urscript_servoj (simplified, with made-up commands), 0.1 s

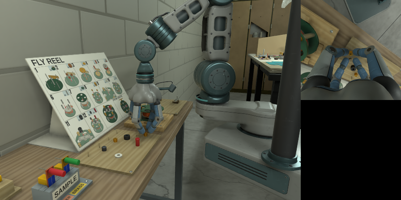R joints -28 -26 -7 143 0 45 -55, 341 264 32, 0 0 -100, -33 94 0, 24, tips 0 -21 157, 21 0 157, 0 21 157, -21 0 158. Torso joints 584. Base. Camera -233 713 317, 75 -62 -25, -64 -77 -1
servoj([-0.4893, -0.4506, -0.1286, 2.4888, -0.0040, 0.7812, -0.9618])
rq_move(218)
set_thumb([0.000, -0.021, 0.157])
set_index([0.021, 0.000, 0.157])
set_middle([0.000, 0.021, 0.157])
set_ring([-0.021, 0.000, 0.158])
set_torso([0.584])
set_base([0.000, 0.000, 0.0000])

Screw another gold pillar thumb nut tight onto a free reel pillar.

servoj([-0.4900, -0.4500, -0.0888, 2.5101, -0.0030, 0.7176, -0.9629])
rq_move(217)
set_thumb([0.000, -0.021, 0.158])
set_index([0.022, 0.000, 0.157])
set_middle([0.000, 0.022, 0.157])
set_base([0.000, 0.000, -0.0002])
